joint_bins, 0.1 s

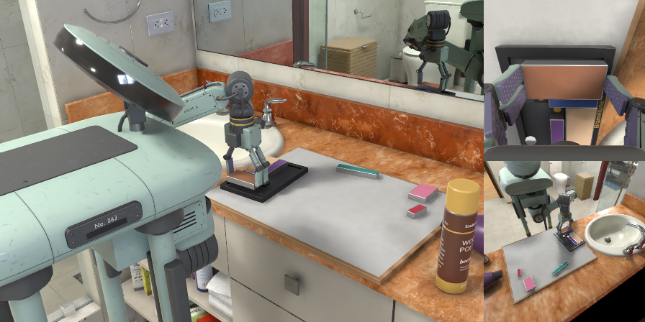R joints -91 108 55 119 -125 -108 130, 526 143 54, 0 0 -100, -18 98 0, 93. Torso joints 560. Base. Camera -269 -825 673, 57 71 -42, 76 -65 -6

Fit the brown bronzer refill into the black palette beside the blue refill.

128 127 129 129 129 128 128 183 128 128 128 128
